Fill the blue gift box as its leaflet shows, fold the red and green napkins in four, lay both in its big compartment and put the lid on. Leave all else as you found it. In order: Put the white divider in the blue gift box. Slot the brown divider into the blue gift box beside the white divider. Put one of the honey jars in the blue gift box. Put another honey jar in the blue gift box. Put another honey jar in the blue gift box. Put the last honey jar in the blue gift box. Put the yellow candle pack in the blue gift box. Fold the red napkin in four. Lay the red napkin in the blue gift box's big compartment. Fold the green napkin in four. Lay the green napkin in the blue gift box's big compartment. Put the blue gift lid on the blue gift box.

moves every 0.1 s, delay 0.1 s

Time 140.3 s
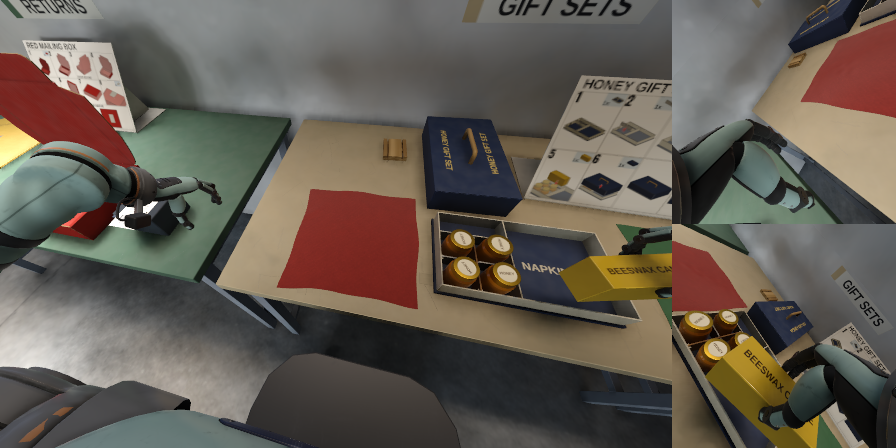C554 R608579284500600500496500600045t513510604i518567605m503568605e629565196 L424592326500600500454500411064t513499605i517422606m504423605e366562251

R485498522500503500500
R478497534500505500500e510465534
R473496541500506500500e508460545
R474496541500507500500e503474553
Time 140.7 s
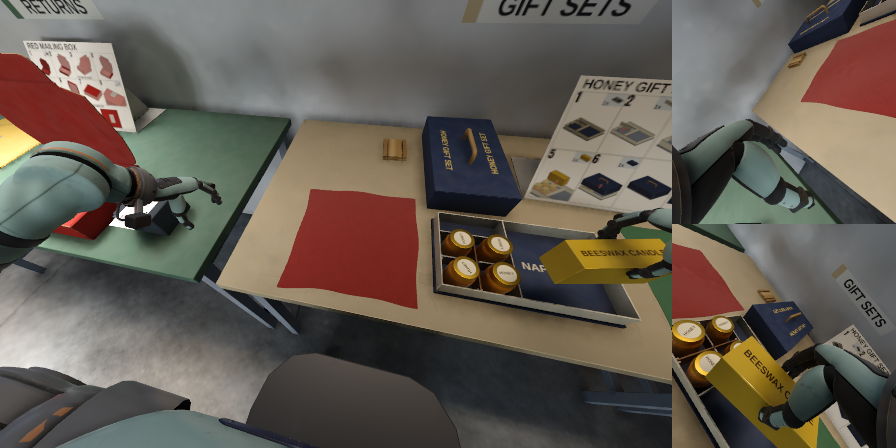C554 R603579293500600499501501600045t513510604i518567605m503568605e632556206 L424592326500600500454500411064t513499605i517422606m504423605e366562251

R475496540501507500500e499500556
R474495542501506500500e493517563
R471495543500506500500
R470499543500506500500
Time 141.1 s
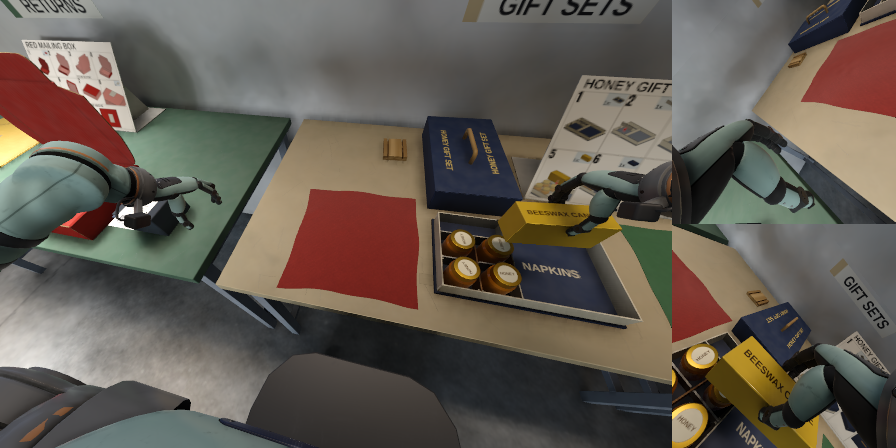C554 R592579311501600499511501599045t513510604i518567605m503568605e632553230 L424592326500600500454500411064t513499605i517422606m504423605e366562250

R472503542501506500500
R479515531501504500500
R487527517501502500500
R494530506501501500500
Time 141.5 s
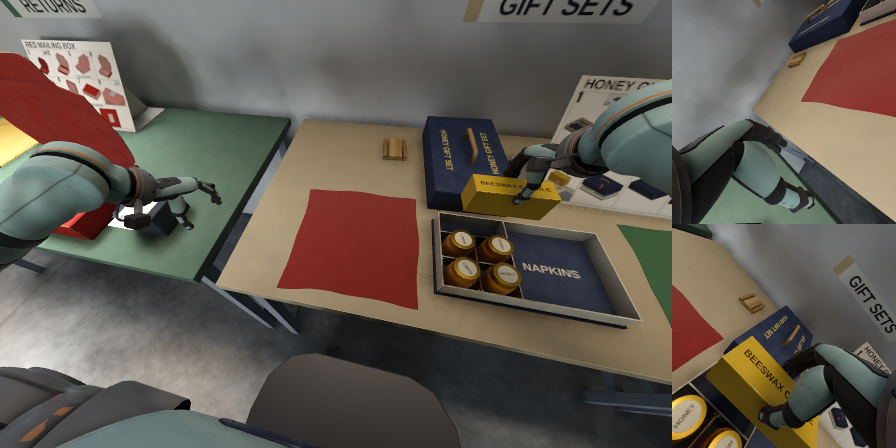C555 R581582328501600498519502598045t513510604i518567605m503568605e624559252 L424592326500600500454500411064t513499605i517422606m504423605e367562250

R499526500
R500515499
R500504499
hold
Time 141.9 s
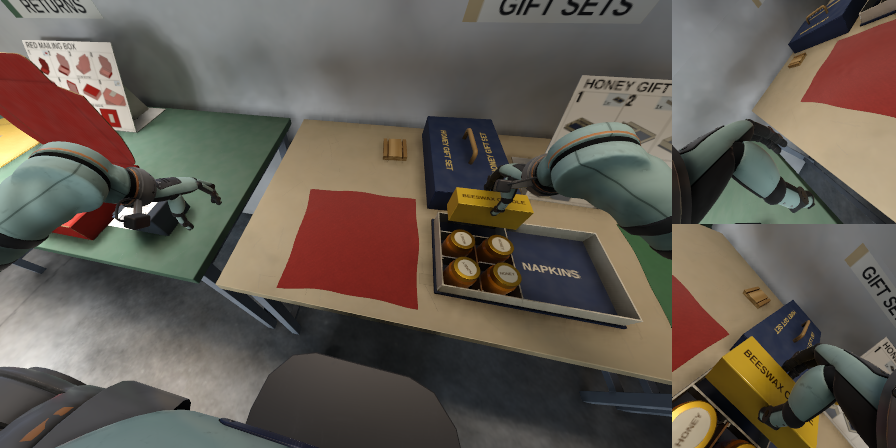C555 R579593331500600498520502598045t513510604i518567605m503568605e622566253 L424592326500600500454500411064t513499605i517422606m504423605e366562250

hold
hold
hold
hold
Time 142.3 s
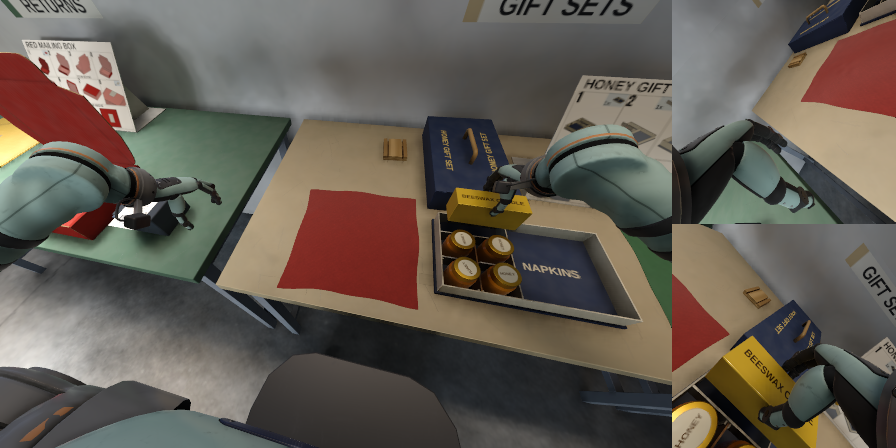C555 R579594330501600498520501598045t513510604i518567605m503568605e622566252 L424592326500600500454500411064t513499605i517422606m504423605e366562250

R500508499501500500500
R500519499t500512499m501497499
R500523499501500500500e496519496
R501523499
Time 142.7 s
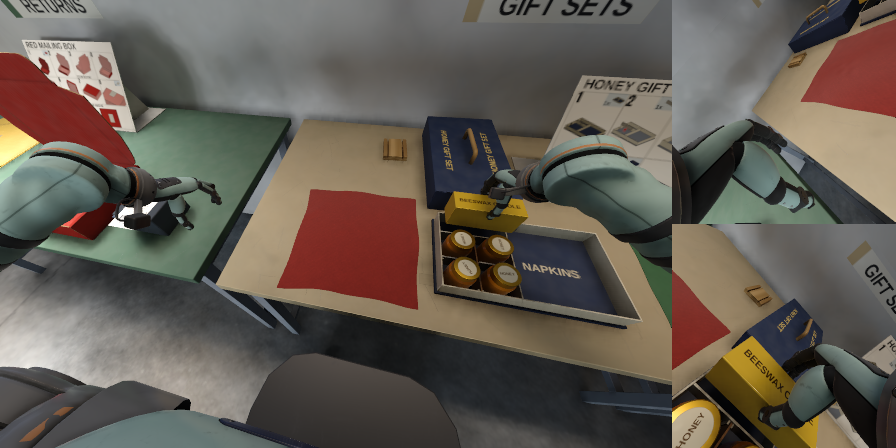C555 R579598331501600499520501598045t513510604i518567605m503568605e622569252 L424592326500600500454500411064t513499605i517422606m504423605e366562250

R501522499
R500520499
R499516498
R500510498
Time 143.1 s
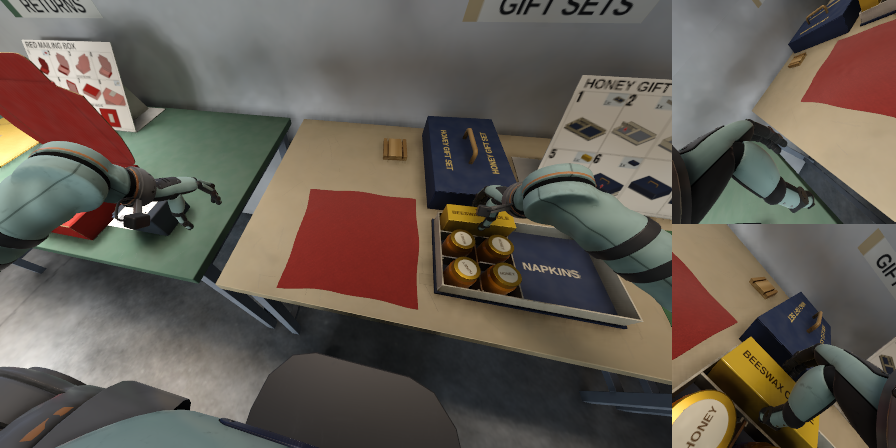C555 R579609331501600500520500598045t512509604i518567605m504568605e620575249 L424592326500600500454500411064t513499605i517422606m504423605e366562250

R500504499
hold
hold
Rt501510499i500493499m500498499 L510498502500499500500t500498500i500501500m500503500
